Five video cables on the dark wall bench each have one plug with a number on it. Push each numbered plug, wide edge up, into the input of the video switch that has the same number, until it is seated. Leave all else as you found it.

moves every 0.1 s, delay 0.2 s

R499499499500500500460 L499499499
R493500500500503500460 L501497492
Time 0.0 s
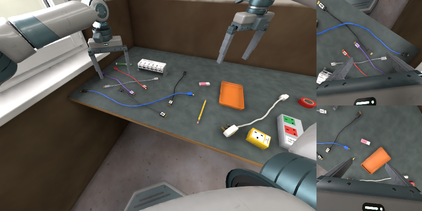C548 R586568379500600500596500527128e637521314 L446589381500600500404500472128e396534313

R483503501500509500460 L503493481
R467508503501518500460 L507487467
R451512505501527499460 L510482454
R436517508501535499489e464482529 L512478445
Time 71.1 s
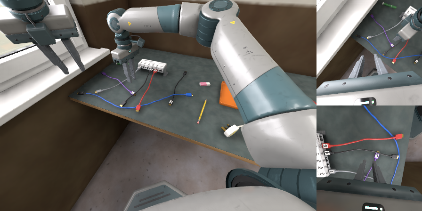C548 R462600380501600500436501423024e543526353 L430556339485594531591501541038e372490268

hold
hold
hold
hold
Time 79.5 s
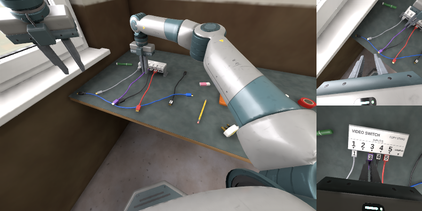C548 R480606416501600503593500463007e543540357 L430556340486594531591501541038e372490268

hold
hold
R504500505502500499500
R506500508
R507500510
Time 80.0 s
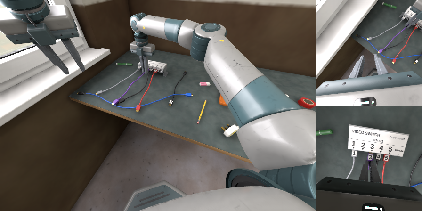C548 R480607416502600503593500463007e543540357 L430556340486594531591501541038e372490268

R508500512503500499500
hold
hold
R504499505502501500500
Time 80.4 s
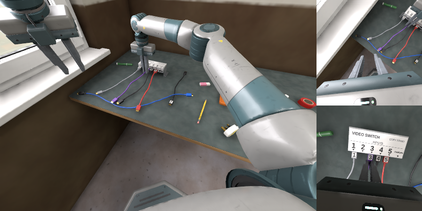C548 R481607417502600504593499464007e542541357 L430556340486594531591501541038e372490268

R502499502501501500500
R501499500
R501499499500500500500
R501499498
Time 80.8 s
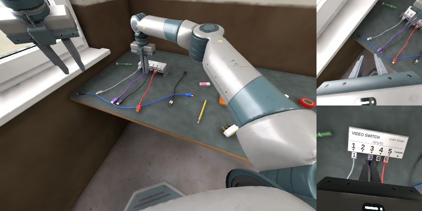C548 R481607417502600504593499463007e542541357 L430556340486594531591501541038e372490268

hold
R501499499 L501499499
hold
L501499499
hold
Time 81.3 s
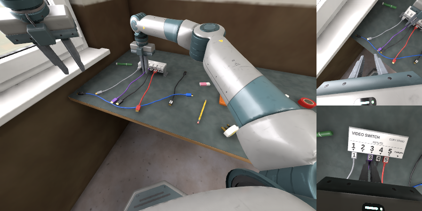C548 R481607417502600504593499463007e542540356 L430556339485594531591501541038e372490268

hold
R501499499500500500517
hold
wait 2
R501497498
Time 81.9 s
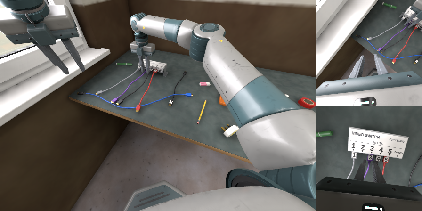C548 R481607417502600503593499463024e542540356 L430556339485594531591501541038e372490268

R500488497
R501477495500502501500
R505468488500513501500
R511465480500526501500e519476498
R517474473500541501500e529475498
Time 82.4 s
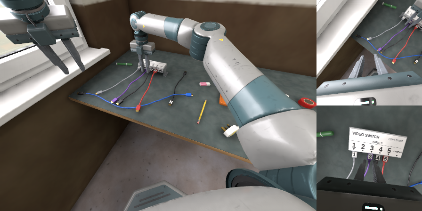C548 R481603416502600503593500462024e543537356 L430556339485594531591501541038e372490268

R522484468499552501500e536477497
R525493465499559502500
R526498464498562502500
R527500464499564502500
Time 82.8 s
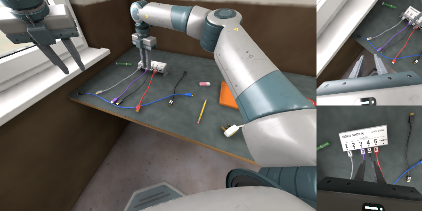C548 R487594407502600503560501420024e555529355 L430556340486594531591501541038e372490268

R527500463499564502500
R528501462499564502500e540488493
R528501462499565502500
R528501462499565501500
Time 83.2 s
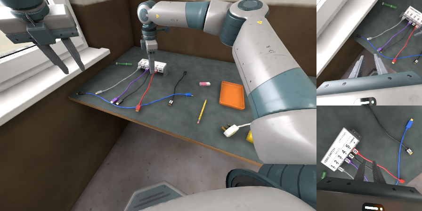C548 R495595395501600502493502400024e570525353 L430556340486594531591501541038e372490268

R528501463499566501500
R528501463499567500500e532486488
R528501462499568500500e532484486
R528504461499566500500e531485485
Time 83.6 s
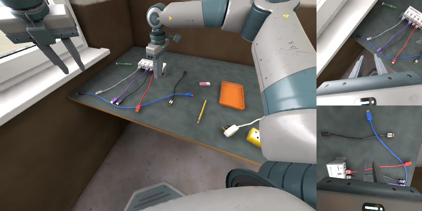C548 R503595385500600501434501425024e582520350 L430556340486594531591501541038e372490268

R529506461499563500500e531488485 L500499498
R528510462499557500500e529492486
R526513464499551500500
R523514469499542500500
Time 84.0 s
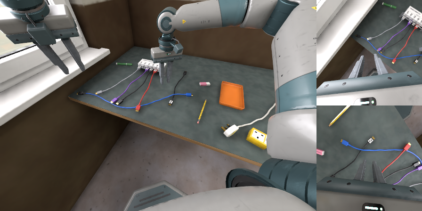C548 R513597371500600500400500496024e593515344 L430556340485594531591501541038e371490268

R518512476500531500500
R511507484500520500500
R506503491
hold
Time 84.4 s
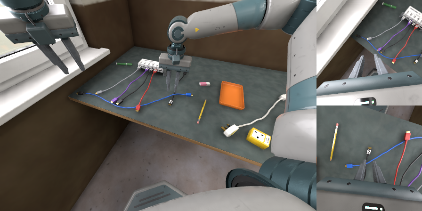C548 R519601364499600500406499533024e600515341 L430556340485594531591501541038e371490268

R501500498
hold
hold
hold
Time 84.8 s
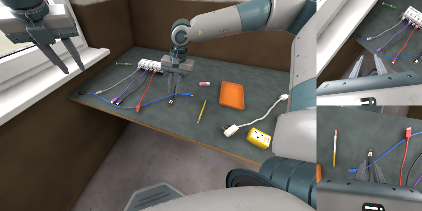C548 R520602362500600500408500538024e600515341 L430556340485594531591501541038e371490268

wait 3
R499499499
hold
hold
R499507499499501500496
R499516499498501501500
R499524499497501501500
R499527499497500501500
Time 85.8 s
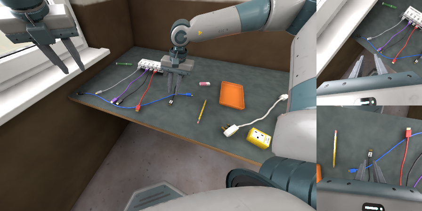C548 R520603362500600499408500539020e600516342 L430556340485594531591501541038e371490268

R500525499497500501500
R500521499e499510505
R500513499
hold
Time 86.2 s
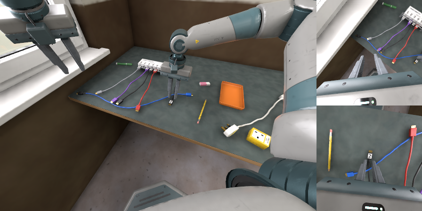C548 R519612362499600496408500539020e599521344 L430556339485594531591501541038e371490268

hold
R500503498499500500500
hold
hold
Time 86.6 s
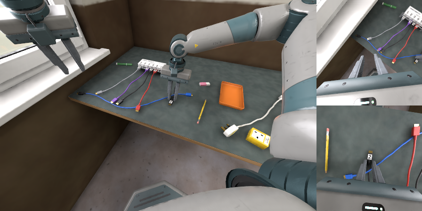C548 R519614362498600496408500539020e599521344 L430556340485594531591501541038e371490268

R500498498
R500493498
R500492499
R500493499
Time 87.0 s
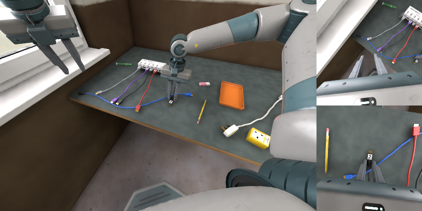C548 R519613362498600495408500539020e599521344 L430556340485594531591501541038e371490268

hold
hold
hold
R500499499500500500494
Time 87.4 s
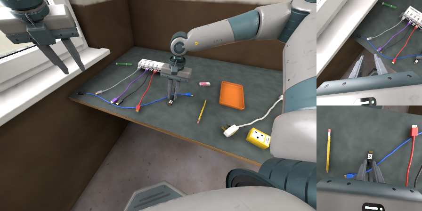C548 R519612362498600495408500539020e599520344 L430556339485594531591501541038e371490268

hold
R500499499
hold
R500500499
R501504499
R501509499
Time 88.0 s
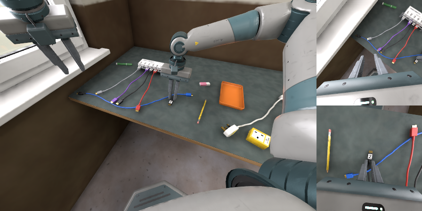C548 R519612362498600495408500539014e599520344 L430556339485594531591501541038e371490268

R501508499
R501507499
hold
hold
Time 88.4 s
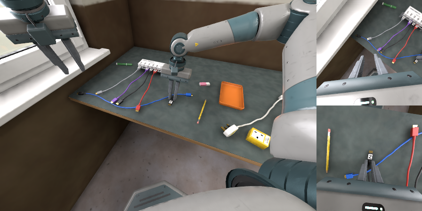C548 R520613362498600495408500539014e600521344 L430556340485594531591501541038e371490268

hold
hold
hold
R500499499501500500486
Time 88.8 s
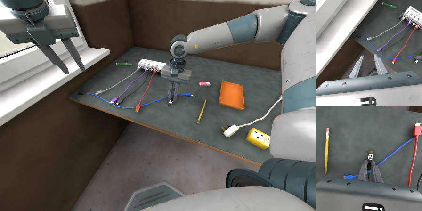C548 R520614362498600495408500539014e599522344 L430556339485594531591501541038e371490268

hold
hold
hold
hold
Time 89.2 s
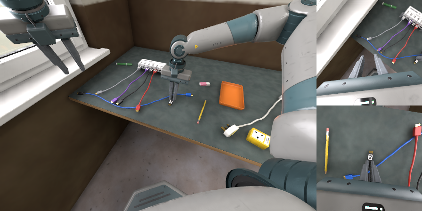C548 R520614362498600495408500539007e600522344 L430556339485594531591501541038e371490268

hold
R496498488498500501500
R491496476496500502500
R485493461493500503500
R481492450491499503500
R478491443490499504500e491497503
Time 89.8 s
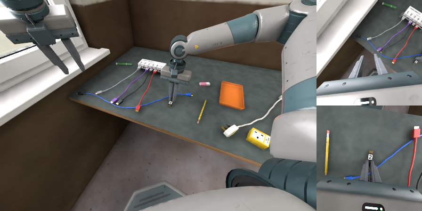C548 R517614356496600492408500539007e599522344 L430556339485594531591501541038e371490268

R477490441489499504500
R477490440489499504500
R478490440489499504500
R478488440489499505500
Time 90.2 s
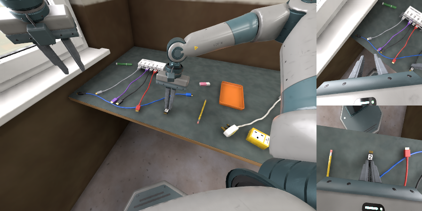C548 R511611340493598483408500538007e596520345 L430556339485594531591501541038e371490268

R478485441489499505500
R480477446489498504500
R483467454490499504500e490489499
R489456472493499503500
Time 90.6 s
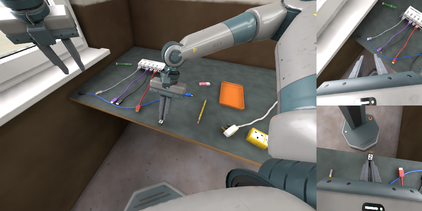C548 R503607319488595470407500537007e592520346 L430556340485594531591501541038e371490268

R496448489
R502444505
R507444515501500499500
R509445523503500498500
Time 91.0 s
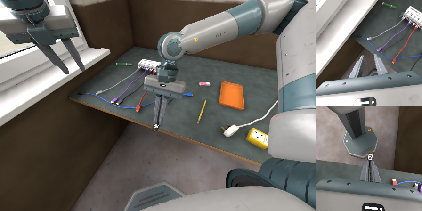C548 R501594313486593465407500536007e593513344 L430556340485594531591501541038e372490268

R511447527505500498500
R513449530507498497500
R516451532508497497500
R520452533509494497500e505480486
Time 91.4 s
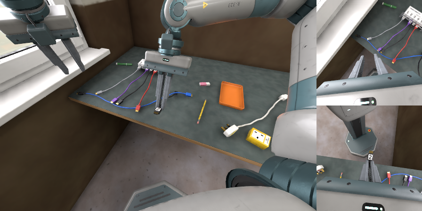C548 R504574322488594469407500536007e597507339 L430556340485594531591501541038e371490268

R524455534510491497500e506482486
R530458534511486497500
R536463534512479497500
R543469530512468498500
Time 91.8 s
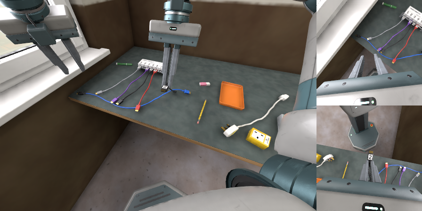C548 R510561332492597476404499529007e600501334 L430556340485594531591501541038e371490268

R549477526512458499500
R552484524511450500500e528517494
R552490524509446501500e529521495
R550495526506444501500e527525497
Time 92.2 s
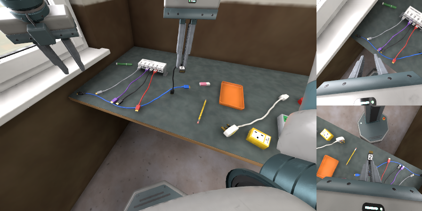C548 R524551342499599488400498493007e607503331 L430556340485594531591501541038e371490268

R544497529503443500500e521523499
R528499532502444500500e509509499
R507499534501446500500e494489498
R476499533501450500500e471477506
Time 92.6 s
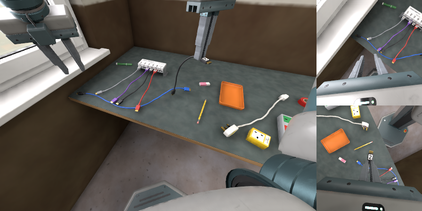C548 R540550352503600495429499430007e614510330 L430556340485594531591501541038e371490268

R448498530501454500500e449478518
R430499529502456500500e434485528
R421499529501455500500e426484526
R419500529501454501500e423488524
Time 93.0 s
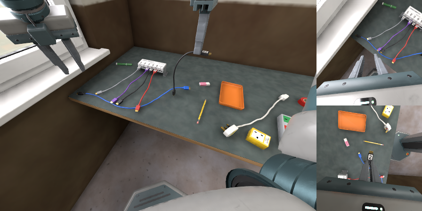C548 R529549363505600498475499403007e602503334 L430556340485594531591501541038e371490268

R419499529501452501500e421494522
R419500529501451501500e420503522
R418500529501451501500e417508519
R418500529501451501500
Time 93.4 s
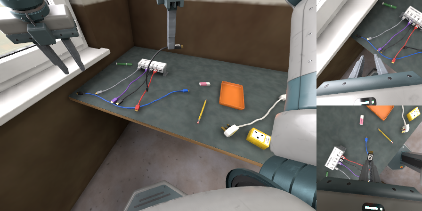C548 R507549371506600500520499402007e577500342 L430556340485594531591501541038e372490268

R418501528501451501500
R419503528501452501500
R423509528501455501500
R437524526501464501500
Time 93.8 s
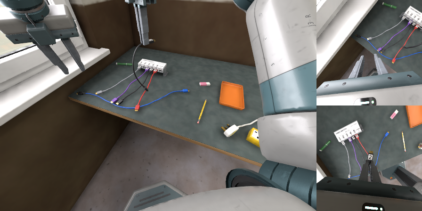C548 R477549382504600503573499432007e549504345 L430556339485594531591501541038e372490268

R456541524501474501500
R479555523501485501500
R498563523501492501500
R511566527
